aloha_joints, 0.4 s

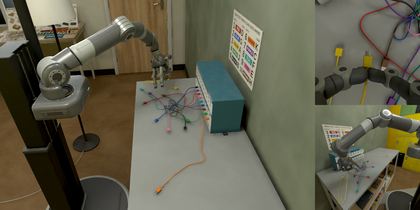R joints -31 69 39 65 138 -84 51, 583 473 103, 31 -26 -91, -57 -82 4, 0, tips 0 -12 158, 30 98 175, 0 8 161, -30 94 176. Torso joints 889. Base. Camera 510 -1015 893, 0 83 -55, 100 -4 -5
[-0.548, 1.212, 0.678, 1.130, 2.403, -1.460, 0.897, 0.00, 0.000, -0.012, 0.158, 0.030, 0.098, 0.175, 0.000, 0.008, 0.161, -0.030, 0.094, 0.176, 0.889, 0.000, 0.000, 0.000]

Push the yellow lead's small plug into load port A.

[-0.517, 1.176, 0.658, 1.245, 2.145, -1.372, 0.787, 0.00, 0.000, 0.003, 0.148, 0.030, 0.096, 0.176, 0.000, -0.017, 0.143, -0.030, 0.094, 0.176, 0.890, 0.000, 0.000, 0.000]
